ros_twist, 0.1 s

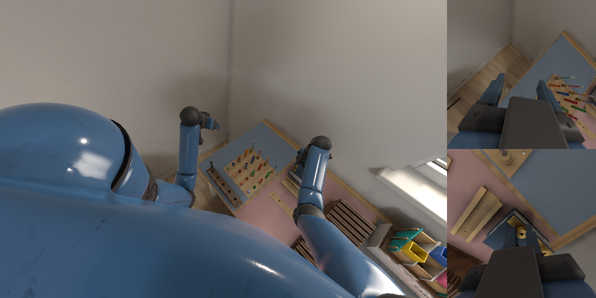R 589 -199 833, 0 0 -100, 87 50 0, 21. L 511 301 1006, 56 0 -83, 12 -99 9, 70. Base. Camera 92 29 1595, 47 22 -86, 43 -90 0

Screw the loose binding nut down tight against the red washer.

right_twist: {linear: {x: 0.000, y: 0.000, z: 0.000}, angular: {x: 0.00, y: 0.00, z: -0.56}}
right_gripper: {position: 0.011}
left_twist: {linear: {x: 0.000, y: 0.000, z: 0.000}, angular: {x: 0.00, y: 0.00, z: 0.00}}
left_gripper: {position: 0.070}
cmd_vel: {linear: {x: 0.000, y: 0.000}, angular: {z: 0.00}}
